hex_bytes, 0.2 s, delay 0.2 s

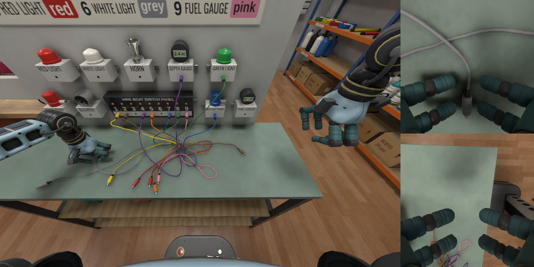R 318 285 244, 0 100 -1, 4 -1 -100, 25, tips 19 -21 109, 19 21 109, -19 21 109, -19 -20 109. L -440 504 303, 0 100 0, -98 0 -22, 25, tips 19 21 109, 19 -21 109, -19 -21 109, -19 20 109. Base. Head 0 48. Camera 505, 0 74 67, 100 0 0

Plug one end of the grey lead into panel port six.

807801802800800800C55800800800800800800800800800800800800809804806800800800C56800800800800800800800800800800800800800800800800800
